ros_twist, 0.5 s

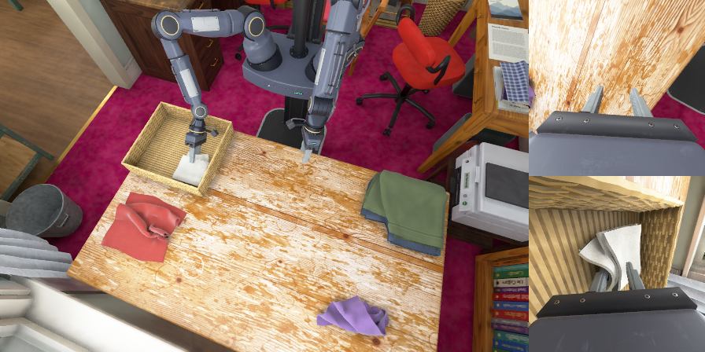R 594 -301 812, 70 1 -71, 71 1 70, 33. L 493 172 944, 33 -6 -94, -89 -35 -29, 49. Base. Camera 1000 219 1837, -38 -17 -91, -33 94 -4

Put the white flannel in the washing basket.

right_twist: {linear: {x: -0.020, y: -0.001, z: 0.008}, angular: {x: 0.00, y: 0.00, z: 0.00}}
right_gripper: {position: 0.036}
left_twist: {linear: {x: 0.000, y: 0.000, z: 0.000}, angular: {x: 0.00, y: 0.00, z: 0.00}}
left_gripper: {position: 0.049}
cmd_vel: {linear: {x: 0.000, y: 0.000}, angular: {z: 0.000}}
